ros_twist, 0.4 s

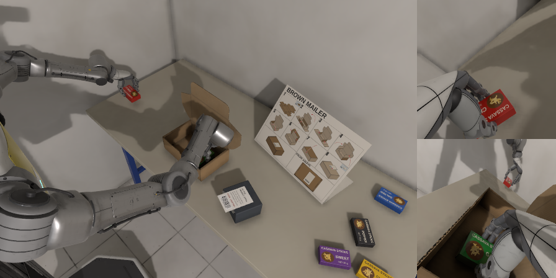R 689 22 887, 1 1 -100, -5 100 1, 52, tips 13 15 134, 26 82 135, 7 83 135, -11 80 130. L 657 580 925, 0 0 -100, -100 -1 0, 54, tips 14 -21 134, 24 -93 139, 7 -89 136, -11 -91 132. Base. Camera 193 -644 1890, 43 53 -73, 77 -64 -1

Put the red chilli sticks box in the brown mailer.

right_twist: {linear: {x: 0.001, y: 0.000, z: -0.001}, angular: {x: 0.00, y: 0.00, z: 0.00}}
right_gripper: {position: 0.037}
right_thumb: {thumb_x: 0.005, thumb_y: 0.001, thumb_z: 0.000}
right_index: {index_x: 0.000, index_y: 0.000, index_z: 0.000}
right_middle: {middle_x: 0.000, middle_y: 0.000, middle_z: 0.000}
right_ring: {ring_x: 0.000, ring_y: 0.000, ring_z: 0.000}
left_twist: {linear: {x: 0.001, y: -0.001, z: 0.001}, angular: {x: 0.00, y: 0.00, z: 0.00}}
left_gripper: {position: 0.039}
left_thumb: {thumb_x: 0.000, thumb_y: 0.000, thumb_z: 0.000}
left_index: {index_x: 0.000, index_y: 0.000, index_z: 0.000}
left_middle: {middle_x: 0.000, middle_y: 0.000, middle_z: 0.000}
left_ring: {ring_x: 0.000, ring_y: 0.001, ring_z: 0.000}
cmd_vel: {linear: {x: 0.000, y: 0.000}, angular: {z: 0.000}}
